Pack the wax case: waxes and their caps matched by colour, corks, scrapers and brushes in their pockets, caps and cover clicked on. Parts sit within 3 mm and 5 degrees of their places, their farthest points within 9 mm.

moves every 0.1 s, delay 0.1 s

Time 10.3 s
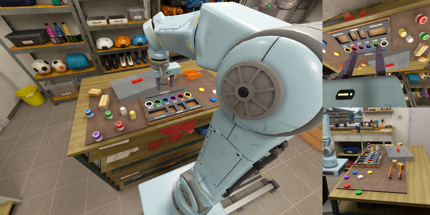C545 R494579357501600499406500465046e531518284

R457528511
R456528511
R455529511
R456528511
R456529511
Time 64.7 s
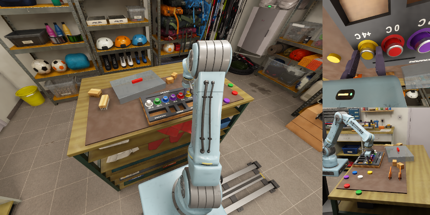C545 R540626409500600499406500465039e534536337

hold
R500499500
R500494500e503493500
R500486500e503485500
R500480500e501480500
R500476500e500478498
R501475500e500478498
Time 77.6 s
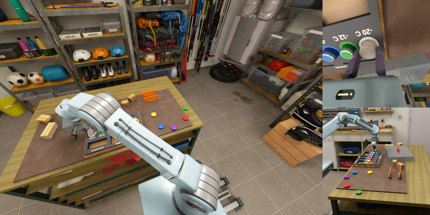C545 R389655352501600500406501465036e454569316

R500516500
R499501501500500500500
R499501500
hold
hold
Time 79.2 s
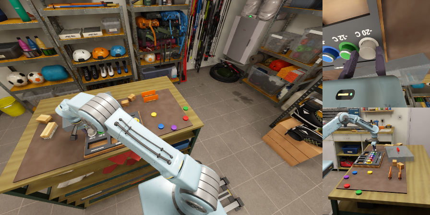C545 R390654352501600499406500465043e455568316

R515480507500503500500
R531480513500506500500
R543486518500508500500
R547495520500509500500
R548501521500510500500
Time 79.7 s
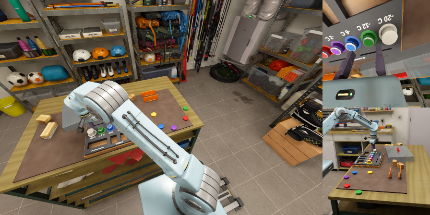C545 R406647359500600499403500476052e465556318

R550502521500510500500
R549503520500509500500
R549504521499510500500
R548504520499510500500
R549504521500509499500
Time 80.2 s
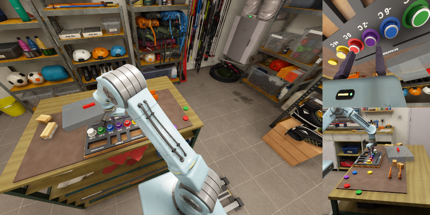C545 R434648371500600499400500495052e478547323

R549504521500509499500
R549504521500510500500
R548504520500510500500
R548503520500509500500
R549504521500509500500
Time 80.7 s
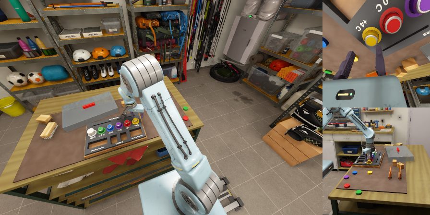C545 R460650383500600499401500513052e490543330

R550504521500510499500
R548504520500510499500
R549504521500510500500
R549504521500509500500
R548504520500509500500
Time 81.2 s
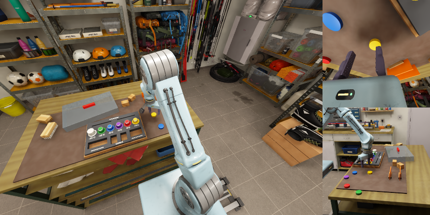C545 R488653394500600499405500531052e501544338

R547504520500510500500
R549504521500510500500
R549504521500509500500
R549503521500509500500
R548504520500510499500
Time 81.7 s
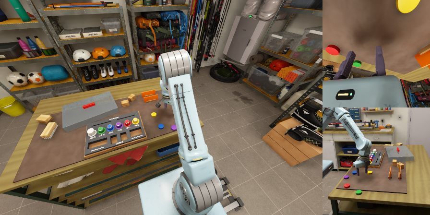C545 R515655406499600499412500548052e514547347

R548505521500510499500
R547508520500509500500
R545509519500508500500
R535510515500507500500
R525511511500505500500
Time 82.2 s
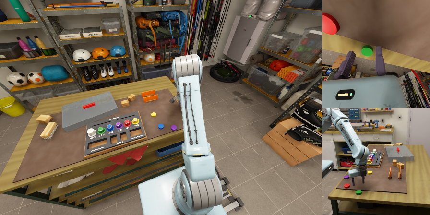C545 R539659416499600498421501562052e525554356

R514509506500503500500
R506506502
hold
hold
hold
hold
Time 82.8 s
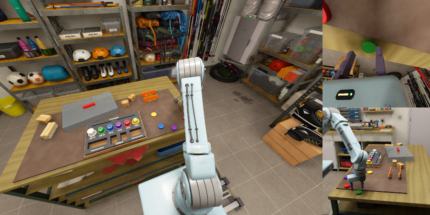C545 R543662418499600498423501564052e528557358

hold
R501505502500500500497
R503510503
R503513503501500500500
R503513501
R502510500
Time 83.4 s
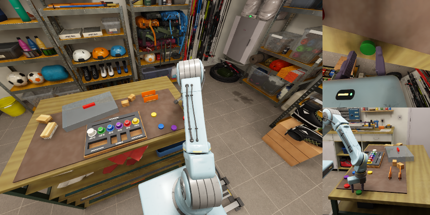C545 R544666419499600499423500564049e529560360

R501507500
R500503500
hold
R500500500500500500480
hold
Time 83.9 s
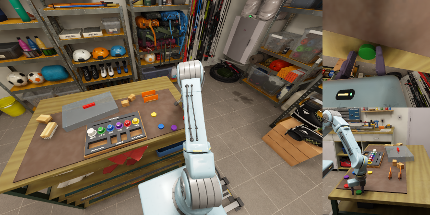C545 R544669419499600499423500564049e529561361

hold
hold
hold
hold
R500498500500500500490
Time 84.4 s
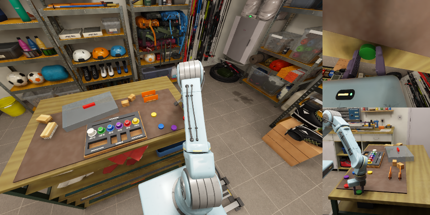C545 R544669419499600499423500564036e529561361

R499491500
R495484498500499500500
R481480491500496500500
R466479485500492500500
R456483481500491499500
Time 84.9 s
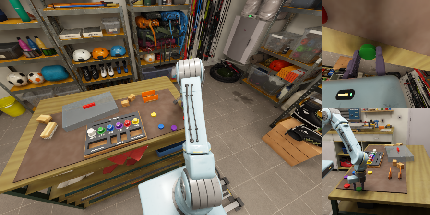C545 R538662416499600499420500560036e524554355

R452488480500490500500
R452492480499490500500
R452493479499490500500
R450494479500489500500
R451495479500490500500
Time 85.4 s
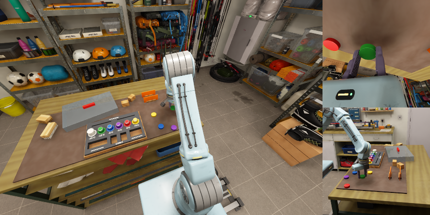C545 R512656405500600499410501544036e511546345

R452495479500490500500
R452495479500489500500
R452494479500490501500
R451495479500490501500
R452495480500490500500
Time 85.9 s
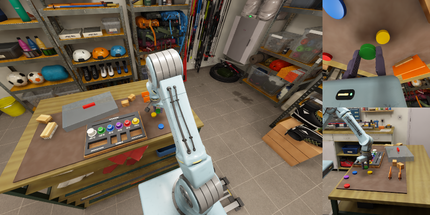C545 R485652393500600499403500525036e500543336

R452495480500490500500
R452494479500490500500
R451494479500489500500
R450495479500489500500
R452495480500490500500
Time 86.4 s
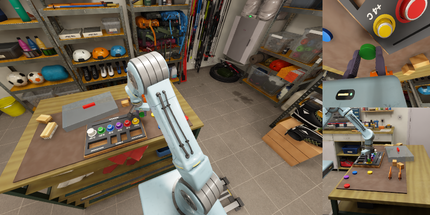C545 R458649381500600500400500505036e488543328

R452495480500490501500
R452495479500490501500
R451495479500490500500
R451495479500490500500
R452496479500490500500
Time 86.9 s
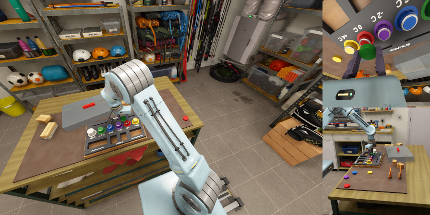C545 R431647370500600500401500486036e477547322

R452497480500490500500
R453502480500490500500
R456506481500490501500
R466510486500493501500
R477512491500495500500
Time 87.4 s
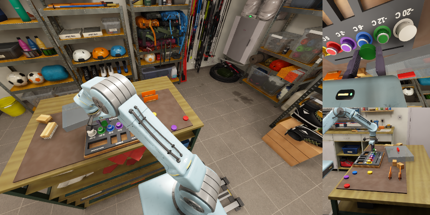C545 R406647358500600499405500468036e465557318

R489510496
R497506498
hold
hold
hold
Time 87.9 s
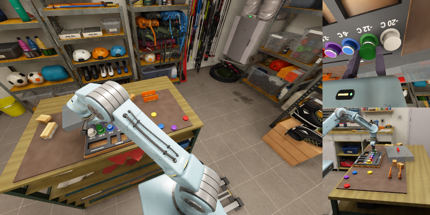C545 R402651357500600499406500465036e462559318

R500500500
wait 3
R501502500
R501504500
R501505500
R500505500
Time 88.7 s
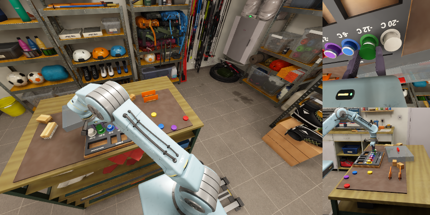C545 R402652357500600499406500465036e462560319

R500505500
R500506500
R500506500
R500505500
R500505500
